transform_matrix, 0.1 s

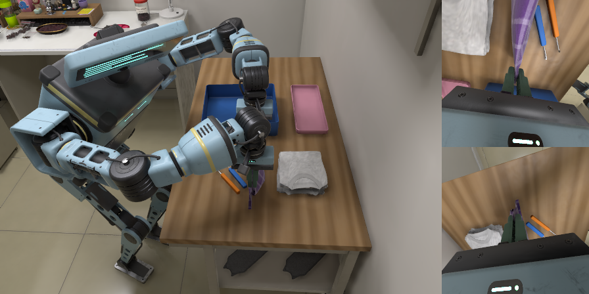R 634 -89 129, 1 0 -100, -94 -33 -1, 3. L 559 120 128, 0 0 -100, -95 -33 0, 7. Base. Camera 871 -722 874, -34 66 -67, 91 42 -5
right matrix: 0.332 -0.943 0.013 0.634 -0.943 -0.332 -0.002 -0.089 0.006 -0.012 -1.000 0.129; gripper: 0.003
left matrix: 0.327 -0.945 -0.003 0.559 -0.945 -0.327 0.001 0.120 -0.002 0.003 -1.000 0.128; gripper: 0.007
base: 0.000 0.000 0.000

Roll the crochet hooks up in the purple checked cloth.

right matrix: 0.332 -0.943 0.009 0.611 -0.943 -0.333 0.000 -0.097 0.003 -0.009 -1.000 0.103; gripper: 0.000
left matrix: 0.328 -0.945 -0.002 0.537 -0.945 -0.328 0.000 0.113 -0.001 0.002 -1.000 0.103
